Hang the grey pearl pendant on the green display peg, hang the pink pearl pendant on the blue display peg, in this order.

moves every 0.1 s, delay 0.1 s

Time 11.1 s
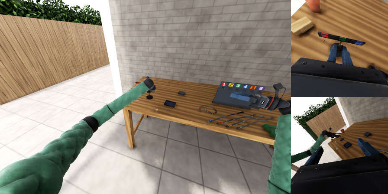C532 R623576375432507573572527564110e632667258 L506622467508569572599501488018e406622355

L500498500
hold
hold
L499498499500500500513
hold
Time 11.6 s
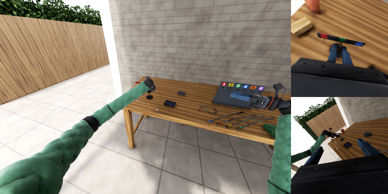C532 R623576375432507573572527564110e632667258 L507623467508569572599501488018e406622355

hold
hold
hold
hold
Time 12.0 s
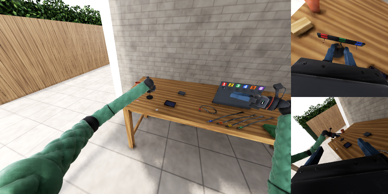C532 R623576375432507573572527564110e632667258 L507622467508569572599501488031e406622355

hold
Le500495503
Le493483507
Le488472510
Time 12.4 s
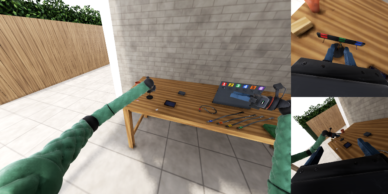C532 R623575375432507573572527564110e632667258 L507622467508569572599501488031e406621355

Le487468510
Le488468510
Le490468510
Le492467510
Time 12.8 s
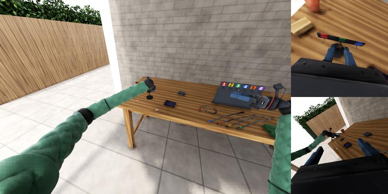C532 R623575375432507573572527564110e633667258 L507622467508569572599501488031e399609359

Le494466509
Le496468508
Le497467508
Le499467508
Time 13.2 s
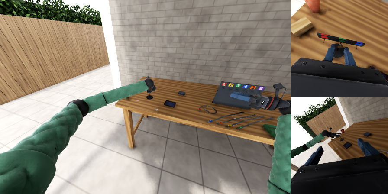C532 R623576375432507573572527564110e633667258 L507622467508569572599501488031e394595362

Le500467507
Le503467507
Le503466506
Le506469506
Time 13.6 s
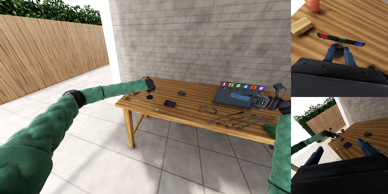C532 R623575375432507573572527564110e633667258 L507622467508569572599501488031e392580365

Le506467505
Le509469505
Le510467505
Re500502505 Le511468504
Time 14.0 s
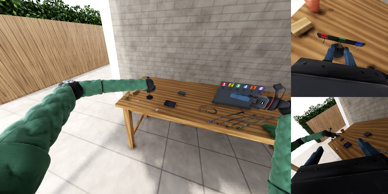C532 R623576374432507573572527564110e632668258 L507623467508569572599501488031e392567366

Le512468503
L497493495500499499500e509472502
L493488486499497496500e499483499
L490485481496490490500
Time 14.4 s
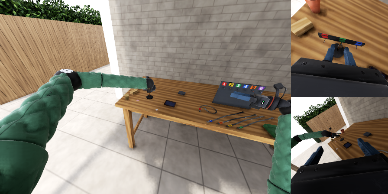C532 R623576374432507573572527564110e632668258 L506622466508569572599500489031e394552367

L487488484492480481500
L488493489489473475500
L488498491489470473500
L488498493489468474500
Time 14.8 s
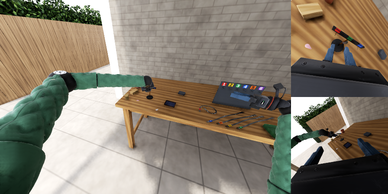C532 R623575375432507573572527564110e633667259 L502618461508574566594473519031e388553365

L488499494489467475500e497519499
R499498498 L487499495489467475500e499516500
L487500495489466476500
L487501496490465477500
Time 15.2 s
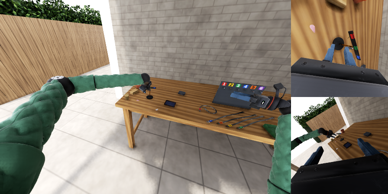C532 R623575374432507573572527564110e633667259 L498617459507581559566452558031e385559363

L488503496490464478500
L487503497490463479500
L488503497489463480500e503516500
L488503498490463481500
